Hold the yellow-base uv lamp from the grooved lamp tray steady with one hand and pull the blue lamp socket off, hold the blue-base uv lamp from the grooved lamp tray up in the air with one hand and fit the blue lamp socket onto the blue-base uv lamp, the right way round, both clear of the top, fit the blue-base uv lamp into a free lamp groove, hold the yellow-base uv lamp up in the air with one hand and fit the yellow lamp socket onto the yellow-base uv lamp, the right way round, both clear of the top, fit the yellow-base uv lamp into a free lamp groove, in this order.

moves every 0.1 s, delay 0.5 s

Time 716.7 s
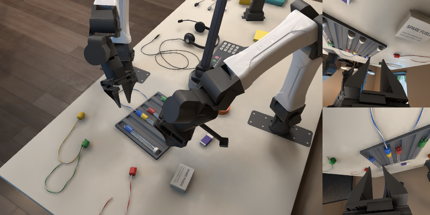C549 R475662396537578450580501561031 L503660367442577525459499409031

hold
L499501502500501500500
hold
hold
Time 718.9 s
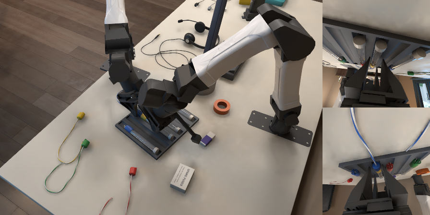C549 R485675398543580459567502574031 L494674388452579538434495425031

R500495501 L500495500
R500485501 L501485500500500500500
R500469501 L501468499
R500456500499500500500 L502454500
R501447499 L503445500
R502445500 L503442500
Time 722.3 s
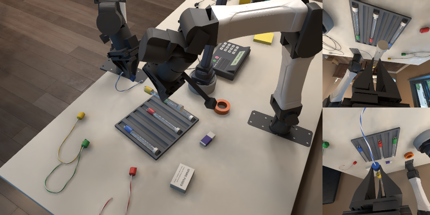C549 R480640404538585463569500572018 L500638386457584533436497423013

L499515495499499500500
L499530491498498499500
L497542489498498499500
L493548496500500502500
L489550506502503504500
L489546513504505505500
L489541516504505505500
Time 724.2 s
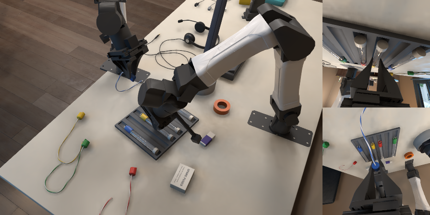C549 R480640404538585463569500572018 L494673388453580538433495426028

L500499500500500500500
L500494500
L500485501
L497475499
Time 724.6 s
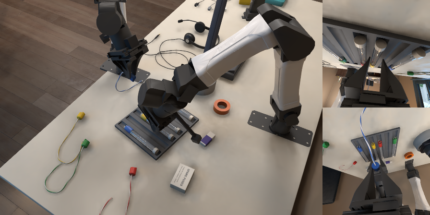C549 R480640404538585463569500572018 L494673388452580537433495426031

L490469493500500502500
L483471486
L476478476
L473488472
L478496474
L486499481
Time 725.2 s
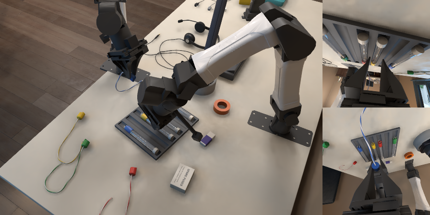C549 R480640404538585463569500572018 L495670388454580537433496425031

L494499489
hold
hold
hold
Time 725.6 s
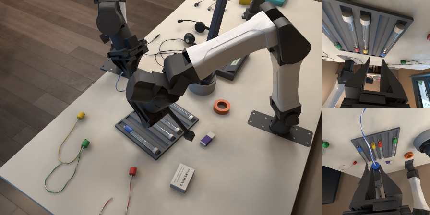C549 R480640404538585463569500572018 L486661380451579537434494425031

hold
L499504499
L499509499
L499516499
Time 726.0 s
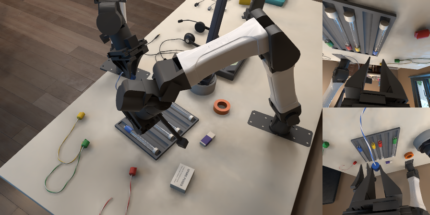C549 R480640404538585463569500572018 L483660375452579537434495425031

L500523499
L501526499500500499500
L501525499
L501520499
L501516500
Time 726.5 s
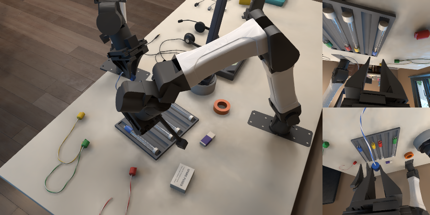C549 R480640404538585463569500572018 L483662375452579537434494425031

L501511499
L501509498
hold
L501505500
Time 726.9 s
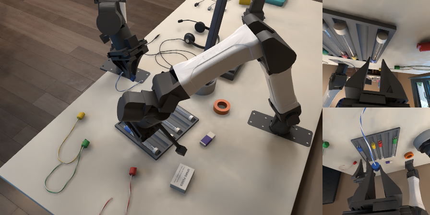C549 R480640404538585463569500572018 L483670375452580537434495425031

hold
L501504498500500499469
hold
L501503500
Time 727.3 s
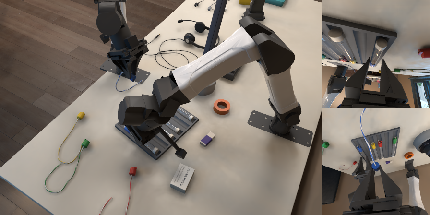C549 R480640404538585463569500572018 L483673375452579537434495425031

hold
hold
hold
hold
hold
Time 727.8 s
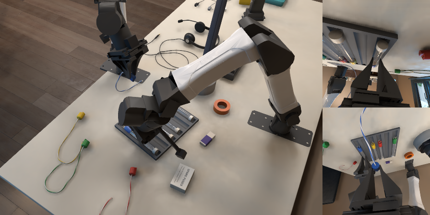C549 R480640404538585463569500572018 L483674375452580537434495425014

L500497499
L499491499
R501497499499500499500 L497482499499501502500
R503496500499502497500 L494472498499501505500
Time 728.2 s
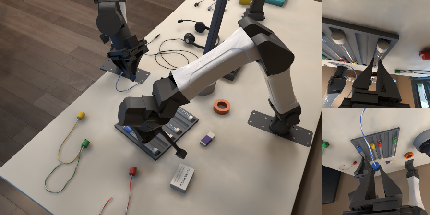C549 R480640404538585463569500572018 L483674375452580537434495425013

R507491502499506493500 L489465499498502511500
R511486503500512489500 L483460502496505519500
R515480506501517483500 L477458502494507527500
R519475507501521479500 L475459504492509533500
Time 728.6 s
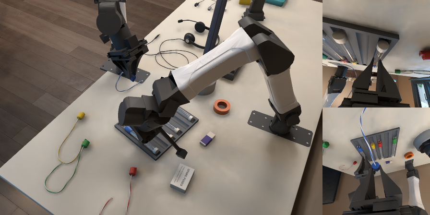C549 R480640404538585463569500572018 L483673375453580538433496425013

R522471509502523476500 L477458508491510536500
R523469510503523474500 L482455510491511537500
R523468511504521473500 L490449512490512537500
R522466512504519472500 L497445513489511538500
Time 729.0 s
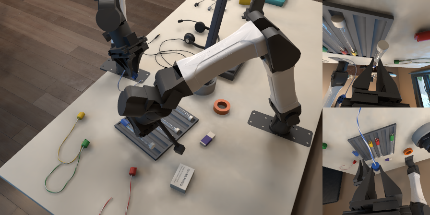C549 R482638405541582461574495567018 L480663375445575537433486428013

R519466514506518472500 L505443516488511538500
R518466515507517472500 L513442520487511538500
R517466516508515472500 L522442523487511537500
R516465517508513472500 L530443524487510537500
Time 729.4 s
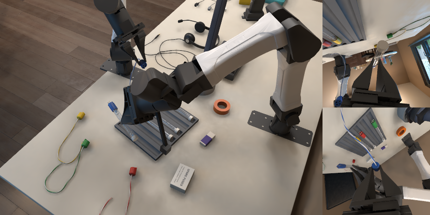C549 R489628409550570450585469542018 L471648377421550537439449439013

R515465518508512472500 L539445525486510537500
R513465520508510472500 L547449527486509537500
R510467519508508474500 L551455526487508534500
R509472518508506478500 L549462524489507530500
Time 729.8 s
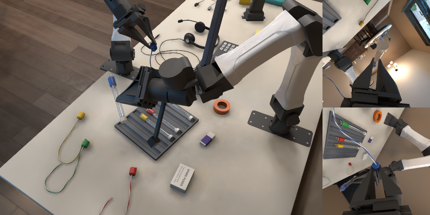C549 R497616414559555441576438518018 L472628382411515543465417456013

R506480513506504483500 L539472518491506523500
R504485510503502488500 L529481514494504516500
R503491506501500494500 L517490509497503509500
hold
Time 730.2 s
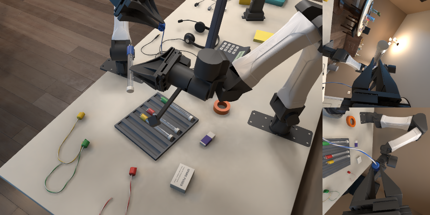C549 R502603420566539435550414499018 L485609390417483554503403475013

R501497502500500499500 L505496503
L503498503
L502499502499500501500
hold
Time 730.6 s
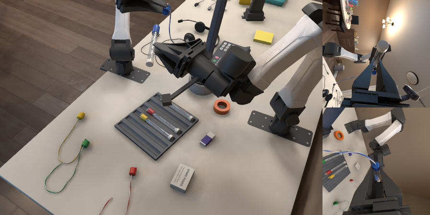C549 R504595425569528434529405489018 L499598397429466562531406485013

L502498501
hold
hold
hold
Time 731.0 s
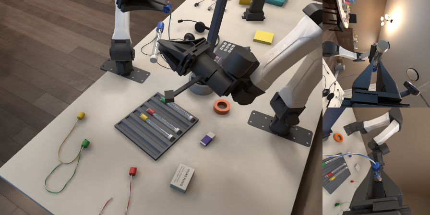C549 R505594426570528434527404488018 L501597398431465563534407485013

hold
hold
hold
hold
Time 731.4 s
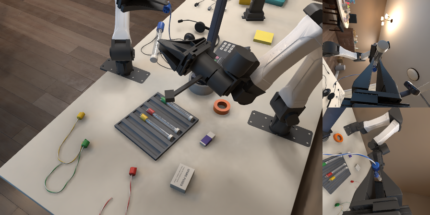C549 R505594426570528434527404488018 L501597398431465563534407486013

hold
hold
hold
hold
